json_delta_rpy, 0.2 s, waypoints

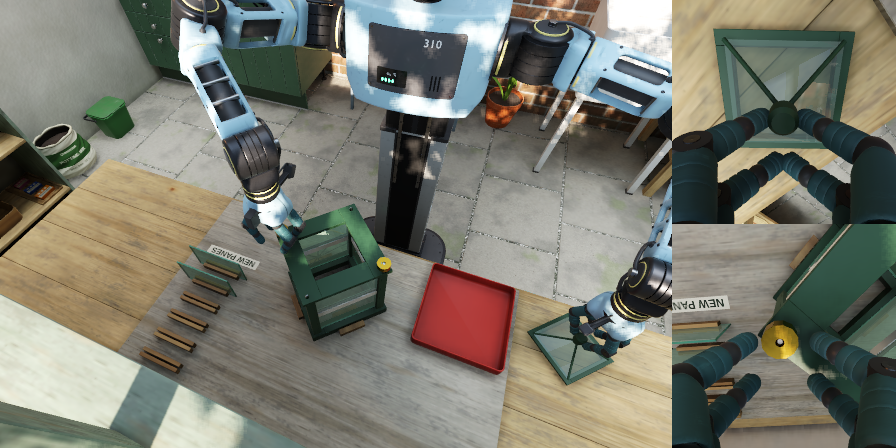R 515 -157 220, 0 0 -100, 10 99 0, 37, tips 19 -27 131, 19 27 131, -19 27 131, -19 -27 131. L 436 480 60, 0 0 -100, -73 -68 0, 16, tips 19 15 130, 19 -17 131, -19 -6 127, -19 5 127. Camera 846 125 810, -54 -25 -80, -35 93 -5

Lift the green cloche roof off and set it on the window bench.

{"right": {"position": {"x": 0.0, "y": -0.3, "z": 0.0}, "rotation": {"roll": 0.0, "pitch": 0.2, "yaw": 0.5}, "grip": 0.34, "thumb": {"thumb_x": 0.0, "thumb_y": -0.2, "thumb_z": 0.0}, "index": {"index_x": 0.0, "index_y": 0.3, "index_z": 0.2}, "middle": {"middle_x": 0.0, "middle_y": 0.3, "middle_z": 0.2}, "ring": {"ring_x": 0.0, "ring_y": -0.4, "ring_z": 0.2}}, "left": {"position": {"x": -0.1, "y": 0.3, "z": 13.1}, "rotation": {"roll": 0.1, "pitch": 0.1, "yaw": -0.6}, "grip": 0.22, "thumb": {"thumb_x": 0.0, "thumb_y": 5.3, "thumb_z": 0.1}, "index": {"index_x": 0.0, "index_y": -5.7, "index_z": 0.1}, "middle": {"middle_x": 0.0, "middle_y": -5.6, "middle_z": 0.2}, "ring": {"ring_x": 0.0, "ring_y": 5.2, "ring_z": 0.2}}}
